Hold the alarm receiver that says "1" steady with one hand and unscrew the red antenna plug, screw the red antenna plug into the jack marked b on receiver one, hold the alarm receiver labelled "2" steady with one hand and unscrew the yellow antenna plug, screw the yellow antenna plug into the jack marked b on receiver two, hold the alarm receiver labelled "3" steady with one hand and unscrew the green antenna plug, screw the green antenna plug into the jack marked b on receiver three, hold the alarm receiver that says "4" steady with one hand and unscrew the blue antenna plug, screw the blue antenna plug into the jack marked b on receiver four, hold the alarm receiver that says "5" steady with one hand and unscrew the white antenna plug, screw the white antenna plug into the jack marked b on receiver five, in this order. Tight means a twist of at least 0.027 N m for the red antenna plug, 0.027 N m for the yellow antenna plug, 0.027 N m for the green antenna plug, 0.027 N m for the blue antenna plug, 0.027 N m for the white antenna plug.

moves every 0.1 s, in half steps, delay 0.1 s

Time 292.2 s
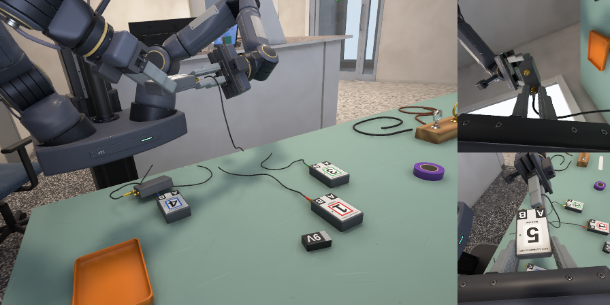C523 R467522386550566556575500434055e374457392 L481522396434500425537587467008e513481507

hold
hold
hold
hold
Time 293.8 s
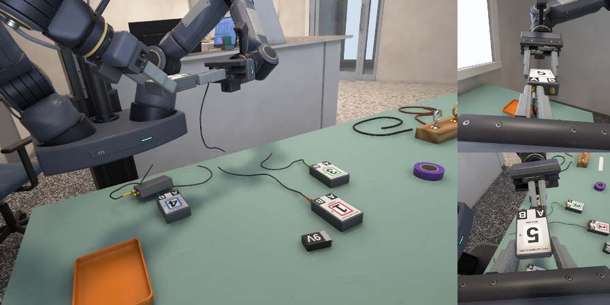C523 R467522386550566556575500434055e374457392 L481522396434500425426482565007e505469497

L498498502576500590500
L498498502578500590500
L498498502578500590500
L498498502578500590500
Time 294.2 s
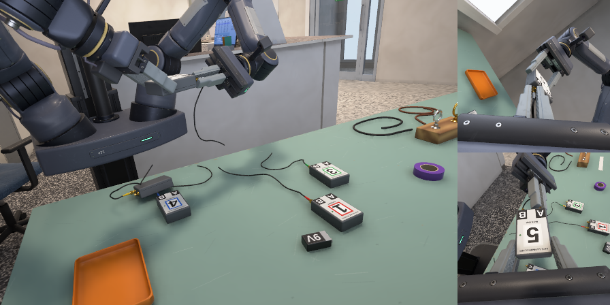C523 R467522386550566556575500434055e374457392 L481522396434500425463413532007e503467494

L498498502576500588500
L500498504576500586500
L500498504566500576500
L500498502556500564500
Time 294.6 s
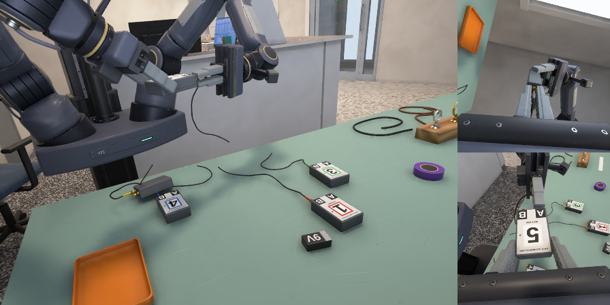C523 R467522386550566556575500434055e374457392 L481522396434500425522404480007e501465492

L500498502532500538500
L500498502512500514500
hold
hold
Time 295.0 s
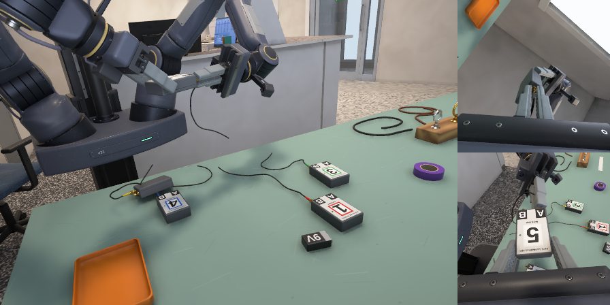C523 R467522386550566556575500434055e374457392 L481522396434500425538414466007e501465492

hold
L498498504498500500510
L498498504498500500507
hold
